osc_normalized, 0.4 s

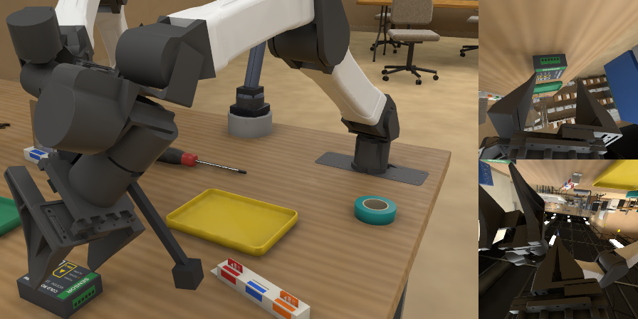R 505 121 130, 9 98 -18, -95 3 -31, 0. L 622 154 48, 26 -62 -74, 95 5 30, 75. Camera 886 540 350, -78 -50 -37, -54 84 0

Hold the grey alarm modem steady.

[0.000, 0.000, 0.000, 0.000, 0.000, 0.000, 1.00, -0.012, 0.001, 0.006, 0.001, 0.008, 0.000, -0.99]
